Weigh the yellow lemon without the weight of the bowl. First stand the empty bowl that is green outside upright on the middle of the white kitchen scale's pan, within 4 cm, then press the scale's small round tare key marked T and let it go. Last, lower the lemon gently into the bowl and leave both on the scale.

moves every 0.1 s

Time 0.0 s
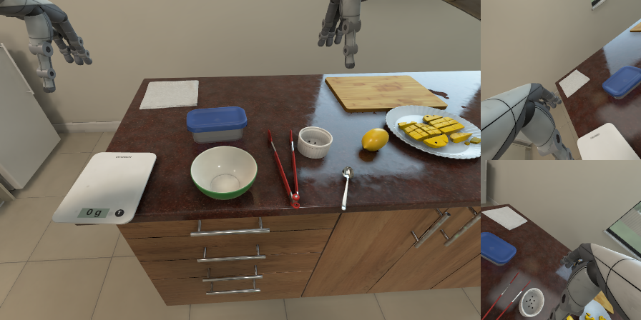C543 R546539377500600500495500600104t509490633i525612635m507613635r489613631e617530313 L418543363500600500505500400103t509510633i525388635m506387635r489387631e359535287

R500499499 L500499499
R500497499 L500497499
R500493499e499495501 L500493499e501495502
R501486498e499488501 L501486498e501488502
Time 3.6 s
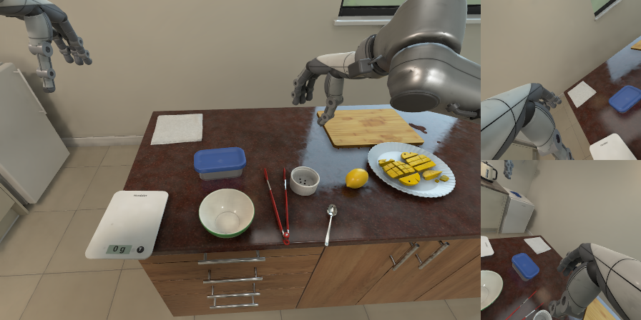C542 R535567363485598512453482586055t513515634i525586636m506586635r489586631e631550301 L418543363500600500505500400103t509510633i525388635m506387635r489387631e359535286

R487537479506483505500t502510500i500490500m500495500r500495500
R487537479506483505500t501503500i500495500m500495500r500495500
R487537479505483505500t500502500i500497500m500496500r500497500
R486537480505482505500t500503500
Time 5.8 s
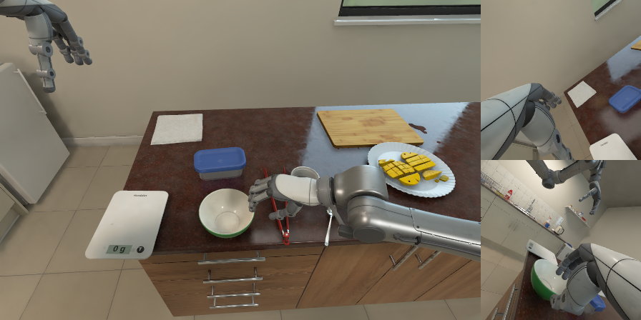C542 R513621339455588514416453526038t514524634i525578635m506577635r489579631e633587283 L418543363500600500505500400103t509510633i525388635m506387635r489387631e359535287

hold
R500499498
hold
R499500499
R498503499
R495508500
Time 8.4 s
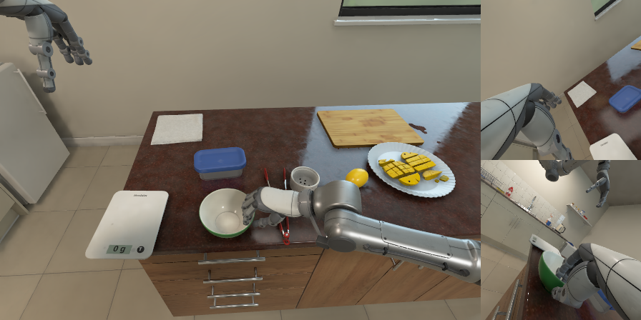C542 R506634341455588514416453526007t516535634i525559636m506558635r489562631e626599285 L418543363500600500505500400103t509510633i525388635m506387635r489387631e359535287

Rt502523492i498489495m500493497r500498499
Rt506543478i496478488m499486493r500495498
R501499499t508552465i494470482m498481489r500493497
R500493499t508549466m498483489
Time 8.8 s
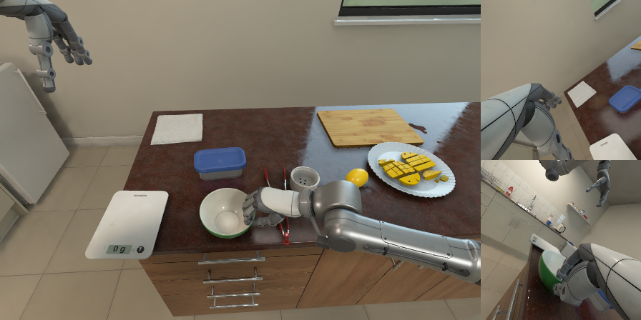C542 R506634341455589513415454526000t518544632i523556634m507555635r489560630e626599284 L418543363500600500505500400103t509510633i525388635m506387635r489387631e359535287

R500484499t508548467i496471483m498482490
R497472499t507545469i495470482
R492462500t507545469
R478460501501499501500t506543470i494467480m497482489r500494498
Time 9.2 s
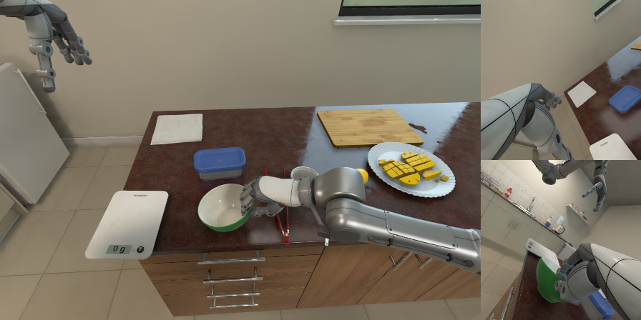C542 R503623341456589513415454526000t518547631i524559635m507556636r489560630e625596287 L418543363500600500505500400103t509510633i525388635m506387635r489387631e359535287

R464465502501498501500t506543470m497481488r500493497
R453477503501498501500t506543470i494466479
R448489503500498501500t506543470r500492497
R446496503500498501500t506542470
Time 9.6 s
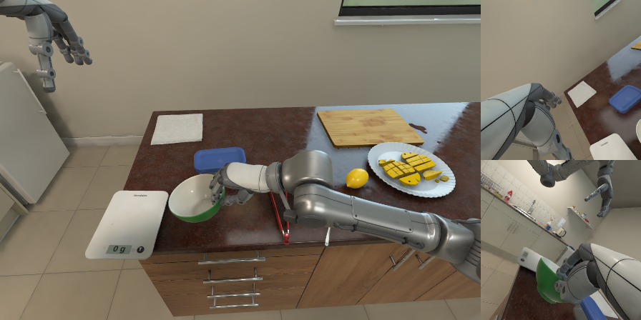C543 R484615342455589512415454523000t518547631i524559635m507556636r488561631e611601299 L418544363500600500505500400103t509510633i525388635m506387635r489387631e359535286

R447497503501498501500t506542471
R447497503501498501500t506542471r501491496
R446497503501498501500t506542471
R446498503501498501500t506542471
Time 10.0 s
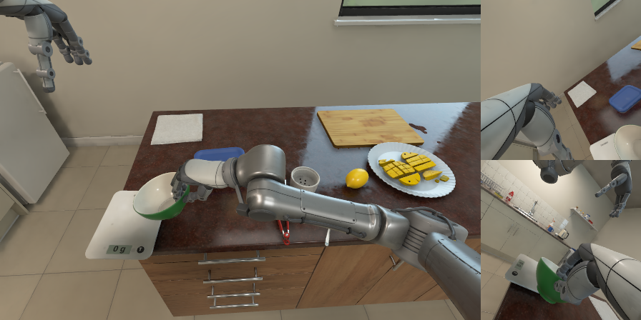C543 R461615344455589510414454521000t518547631i524559635m507556636r489560631e590605310 L418543363500600500505500400103t509510633i525388635m506387635r489387631e359535286

R447498503t506542471
R452501503501499502500t506542471i494465478
R458504502501499502500t506542471
R471506501501499501500t506542472
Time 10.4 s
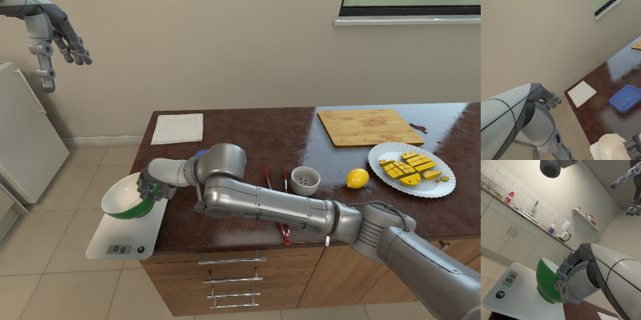C543 R442616346454588509414453519000t518547631i524559635m507556636r489560631e570607314 L418544363500600500505500400103t509510633i525388635m506387635r489387631e360535286

R483505500t506542472
R494503500t506542472
Rt506541472
Rt506541472
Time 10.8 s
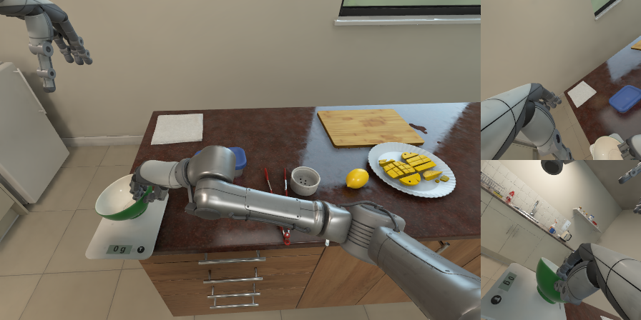C543 R439618346454588510413453518000t518547631i524559635m507556636r489560631e565607315 L419543363500600500505500400103t509510633i525388635m506387635r489387631e360535286

Rt506541472
R501499498t506541473
R501503499t506541473
R501509499t506541473
R502514499t506541473
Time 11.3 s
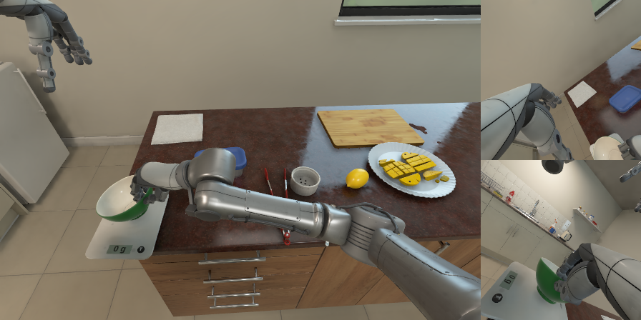C543 R439620346454588510414453518000t518547631i524559636m507556636r489560631e565609314 L418544363500600500505500400103t509510633i525388635m506387635r489387631e360535286

R502517499t506541473
R502515499t506541473m497480487r500490496
R501513499t506540473i494464477
R501512499t506540473
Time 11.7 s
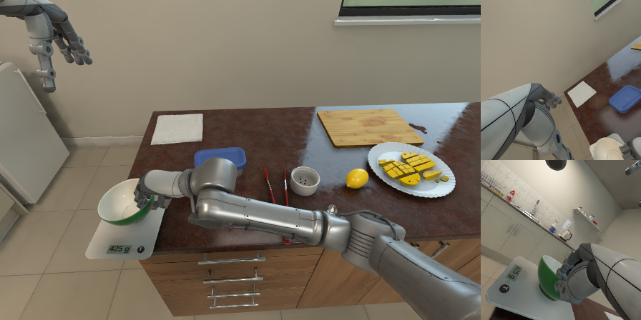C542 R439626346454588510414452518000t518547631i524559635m507556636r489560631e566611311 L418543363500600500505500400103t509510633i525388635m506387635r489387631e359535287

R501511500t506541473
Rt506541473 L501499499
R500502499t504533482i496473485m498485491r500494497
Rt501513495i499490496m499495497r500498499
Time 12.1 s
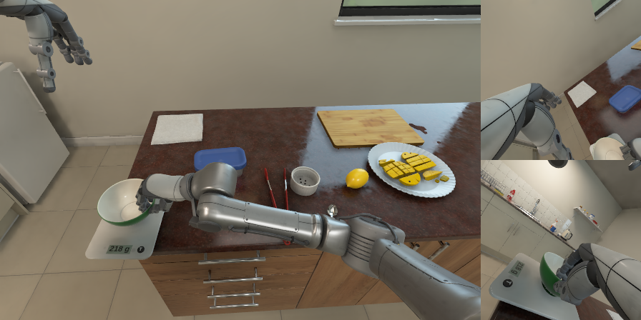C542 R439629346454588510414453518000t518545632i524559635m507555636r489559631e566612310 L418544363500600500505500400103t509510633i525388635m506387635r489387631e360535287

R501501499t500500499i500501500m500501500r500501500
Rr500501500
Rt500500499m500500499r500501500
Rt500499500i500500499m500500499
